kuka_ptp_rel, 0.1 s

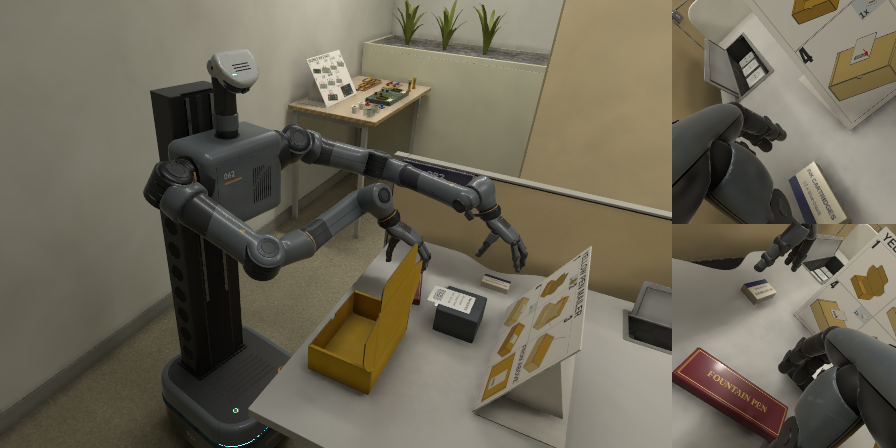R joints 66 2 -66 85 29 -82 63, 516 239 113, -1 0 -100, 90 43 -1, 78, tips 17 -1 124, 28 93 125, 6 94 125, -17 94 121. L joints 45 60 -36 71 57 -58 24, 714 453 98, -1 0 -100, -99 -14 1, 96, tips 17 13 122, 29 -106 123, 6 -107 125, -18 -107 121. Torso joints 548. Base. Camera 1045 -814 875, -52 70 -49, 78 62 5

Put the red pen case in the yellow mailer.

R: PTP_REL {A1 1.98, A2 -1.47, A3 -1.34, A4 -3.61, A5 1.59, A6 2.32, A7 0.44}
R: GRIP(77.6)
L: PTP_REL {A1 0.28, A2 -0.44, A3 -0.22, A4 -1.05, A5 0.11, A6 0.42, A7 -0.55}
